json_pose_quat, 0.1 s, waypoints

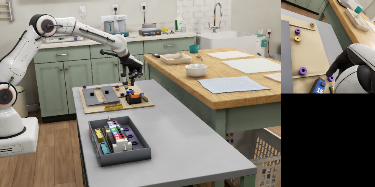R 697 368 98, 0 0 -100, 63 77 0, 31, tips 21 30 176, 21 103 178, 9 62 105, -14 57 94, -30 55 85. Base. Camera 338 -1584 605, 20 94 -27, 97 -23 -5
{"arm": {"position": [0.697, 0.368, 0.098], "rotation": [0.002, -0.337, -0.941, -0.001], "gripper": 0.031, "thumb": [0.021, 0.030, 0.176], "index": [0.021, 0.103, 0.178], "middle": [0.009, 0.062, 0.105], "ring": [-0.014, 0.057, 0.094], "little": [-0.030, 0.055, 0.085]}, "base": [0.000, 0.000, 0.000]}

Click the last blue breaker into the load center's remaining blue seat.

{"arm": {"position": [0.699, 0.368, 0.073], "rotation": [0.003, -0.337, -0.941, -0.001], "gripper": 0.024, "thumb": [0.022, 0.036, 0.175], "index": [0.022, 0.097, 0.177], "middle": [0.009, 0.062, 0.103], "ring": [-0.014, 0.057, 0.092], "little": [-0.030, 0.055, 0.083]}}
